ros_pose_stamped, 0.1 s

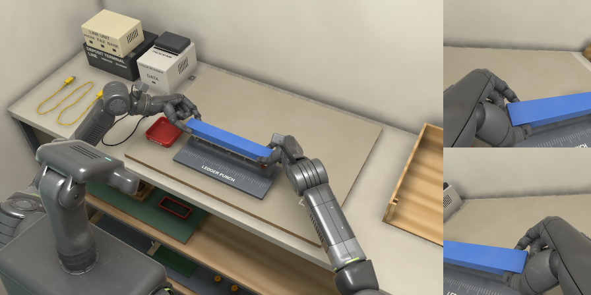R 565 -100 974, 0 77 -64, 100 1 0, 17, tips 15 24 124, 15 68 125, 6 44 68, -9 40 60, -21 40 55. L 562 123 974, 1 -77 -64, -100 -1 -1, 17, tips 15 -23 124, 15 -67 125, 6 -44 67, -9 -40 60, -21 -39 54. Base. Camera -140 -474 1876, 55 40 -74, 53 -84 -6
right_pose: {position: {x: 0.5651, y: -0.1000, z: 0.9743}, orientation: {x: -0.636, y: -0.644, z: -0.300, w: 0.300}}
right_gripper: {position: 0.0173}
right_thumb: {thumb_x: 0.0153, thumb_y: 0.0235, thumb_z: 0.1240}
right_index: {index_x: 0.0151, index_y: 0.0676, index_z: 0.1251}
right_middle: {middle_x: 0.0062, middle_y: 0.0441, middle_z: 0.0679}
right_ring: {ring_x: -0.0094, ring_y: 0.0400, ring_z: 0.0601}
right_little: {little_x: -0.0209, little_y: 0.0397, little_z: 0.0545}
left_pose: {position: {x: 0.5618, y: 0.1230, z: 0.9739}, orientation: {x: 0.643, y: -0.638, z: 0.303, w: 0.296}}
left_gripper: {position: 0.0174}
left_thumb: {thumb_x: 0.0149, thumb_y: -0.0232, thumb_z: 0.1241}
left_index: {index_x: 0.0147, index_y: -0.0673, index_z: 0.1249}
left_middle: {middle_x: 0.0062, middle_y: -0.0440, middle_z: 0.0674}
left_ring: {ring_x: -0.0094, ring_y: -0.0400, ring_z: 0.0596}
left_little: {little_x: -0.0207, little_y: -0.0395, little_z: 0.0541}
base: {forward: 0.0000, left: 0.0000, turn_left: 0.000}

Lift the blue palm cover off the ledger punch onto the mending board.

right_pose: {position: {x: 0.5645, y: -0.1006, z: 0.9841}, orientation: {x: -0.637, y: -0.644, z: -0.298, w: 0.300}}
right_gripper: {position: 0.0025}
right_thumb: {thumb_x: 0.0195, thumb_y: 0.0606, thumb_z: 0.1090}
right_index: {index_x: 0.0218, index_y: 0.0302, index_z: 0.1080}
right_middle: {middle_x: 0.0062, middle_y: 0.0441, middle_z: 0.0663}
right_ring: {ring_x: -0.0095, ring_y: 0.0401, ring_z: 0.0584}
right_little: {little_x: -0.0208, little_y: 0.0398, little_z: 0.0534}
left_pose: {position: {x: 0.5620, y: 0.1238, z: 0.9840}, orientation: {x: 0.644, y: -0.638, z: 0.301, w: 0.296}}
left_gripper: {position: 0.0029}
left_thumb: {thumb_x: 0.0194, thumb_y: -0.0604, thumb_z: 0.1091}
left_index: {index_x: 0.0221, index_y: -0.0302, index_z: 0.1079}
left_middle: {middle_x: 0.0062, middle_y: -0.0439, middle_z: 0.0658}
left_ring: {ring_x: -0.0099, ring_y: -0.0405, ring_z: 0.0578}
left_little: {little_x: -0.0205, little_y: -0.0394, little_z: 0.0531}
base: {forward: 0.0001, left: 0.0001, turn_left: 0.000}
